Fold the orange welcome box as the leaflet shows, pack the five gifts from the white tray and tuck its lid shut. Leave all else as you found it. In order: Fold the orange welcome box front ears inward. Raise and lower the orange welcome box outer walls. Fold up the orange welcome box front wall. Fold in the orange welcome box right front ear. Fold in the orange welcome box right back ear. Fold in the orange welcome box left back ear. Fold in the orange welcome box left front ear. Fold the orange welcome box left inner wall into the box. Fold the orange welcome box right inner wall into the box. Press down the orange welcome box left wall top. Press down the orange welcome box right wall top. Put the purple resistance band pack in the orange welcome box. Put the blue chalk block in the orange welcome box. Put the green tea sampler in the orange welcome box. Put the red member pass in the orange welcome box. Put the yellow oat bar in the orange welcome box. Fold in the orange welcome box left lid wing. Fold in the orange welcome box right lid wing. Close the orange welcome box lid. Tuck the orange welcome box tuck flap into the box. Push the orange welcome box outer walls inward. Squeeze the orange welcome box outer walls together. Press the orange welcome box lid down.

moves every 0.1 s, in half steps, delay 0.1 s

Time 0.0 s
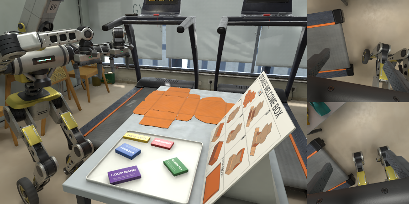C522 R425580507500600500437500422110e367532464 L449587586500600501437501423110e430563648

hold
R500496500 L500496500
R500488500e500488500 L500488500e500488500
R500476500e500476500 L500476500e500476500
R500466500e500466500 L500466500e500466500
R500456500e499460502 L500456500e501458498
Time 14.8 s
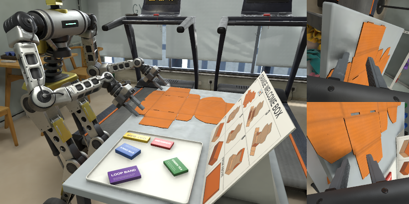C522 R486611484573564476561423480036e395580447 L517611578573564476561423480035e406589598

L501504498
R502502508 L498504492
R504502515 L496502485
R506502519 L495502482
R505502513 L496502485
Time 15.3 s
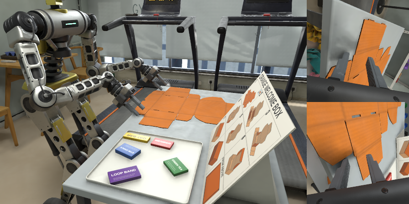C522 R486611486573564476561423480036e396580448 L516611576573564476561423480036e405589596

R499502509 L491502492
R488502507 L483502496
R462502510 L460502499
R438502513 L437502503
R428502516 L428502506
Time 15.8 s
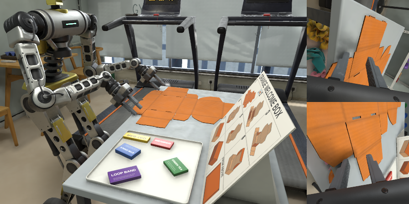C522 R479611487573564475561423481036e391581447 L508611576574564477560423479035e397589597

R428502516 L428502506
R431500516 L429502505
R434500515 L432500504
R442498514e468502493 L442500504
R454500510e474498489 L453500504497502501500
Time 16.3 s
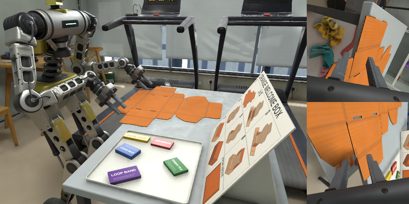C522 R461612490573564475561423481036e380583445 L491611579573564477561423479036e379584598

R468504493501496491500e468490476 L475504512494510498500
R476510479501490484500 L493506522491518496500
R480512476499486477500 L498508521488526492500
R482514483498484472500 L497508512488530489500
R487514487497482469500 L494508508488532489500
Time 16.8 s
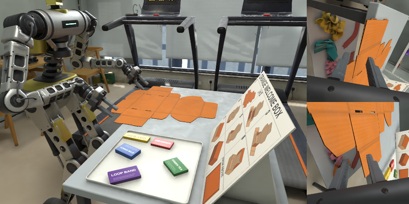C522 R455614486584551482549414487036e370578436 L487613582571557459552418475036e378575619

R491512489497480469500 L493508507487532491500e534448591
R497510493498480472500 L494510508487530491500e530468552
R503508495498482472500 L494510508488530489500e520494516
R511504498497482469500 L497506505486530488500e518516491
R517502500497482469500 L498504503483530486500
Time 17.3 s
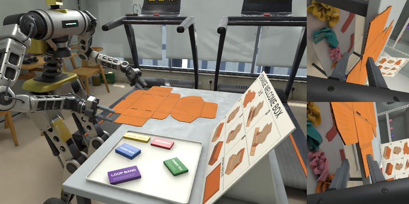C522 R455617485597525498524403496036e365574431 L485616584560545433536411472036e385569631

R524498500496482471500 L502504501481530485500
R528498502498482472500 L504504501482526483500
R535498505499484477500 L511504498481522482500
R544498506498488482500 L518502495478518480500
R544498506 L524500490476514479500
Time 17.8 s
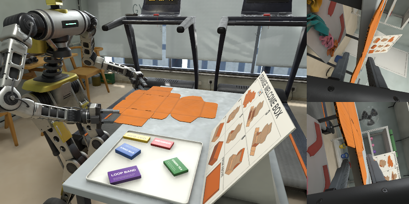C522 R464616485599501513501400500036e372575432 L488617585548521415515402484036e395578623

R540500505 L529498486476508479500
R525500503500500500500 L531498475479506481500
L531500465485504487500
L526498462
L519500465
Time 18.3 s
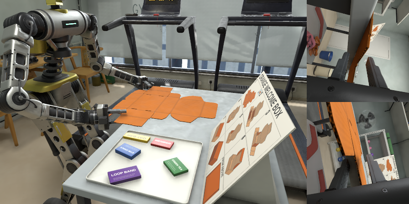C522 R469616486599500513500400500036e376576433 L495616577545500411500400500036e408584614

L510500478
L503500492500500500500
hold
hold
R500500500500500500464 L500502500500500500464
hold
